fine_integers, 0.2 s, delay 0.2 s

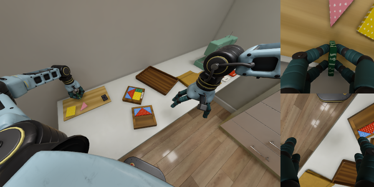R 409 -83 245, 0 0 -100, 0 100 0, 112, tips 19 -66 131, 19 66 131, -19 66 131, -19 -66 131. L 365 627 47, 0 0 -100, -92 39 0, 5, tips 19 20 130, 19 -2 129, -19 -3 129, -19 18 130. Base. Camera 125 32 597, 60 24 -77, 38 -92 0
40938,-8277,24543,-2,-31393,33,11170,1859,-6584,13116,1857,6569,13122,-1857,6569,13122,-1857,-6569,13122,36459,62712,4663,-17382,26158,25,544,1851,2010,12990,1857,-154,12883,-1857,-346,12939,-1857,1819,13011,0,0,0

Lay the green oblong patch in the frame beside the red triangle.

40898,-8306,24558,-2,-31408,12,11170,1859,-6583,13116,1857,6567,13123,-1857,6567,13123,-1857,-6567,13123,36761,54534,8795,-16085,26948,14,0,1851,1267,12735,1857,947,12283,-1857,880,12275,-1857,437,12494,6,-7,1
